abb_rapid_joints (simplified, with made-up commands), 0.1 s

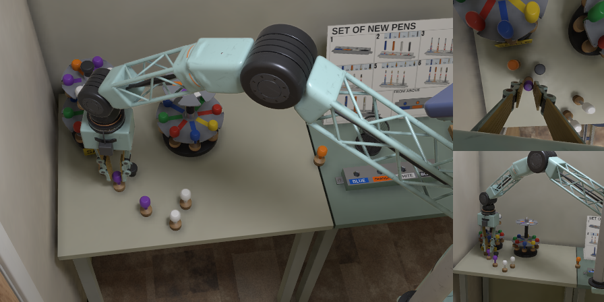R joints -61 60 68 0 52 72, 509 858 860, 0 0 -100, -19 -98 0, 28. Torso joints 142. Camera -424 761 2296, 55 -12 -82, -15 -99 5
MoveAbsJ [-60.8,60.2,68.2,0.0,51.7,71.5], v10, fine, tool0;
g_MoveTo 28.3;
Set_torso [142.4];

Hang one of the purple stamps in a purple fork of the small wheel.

MoveAbsJ [-60.8,60.2,68.2,0.0,51.6,71.5], v10, fine, tool0;
g_MoveTo 25.6;
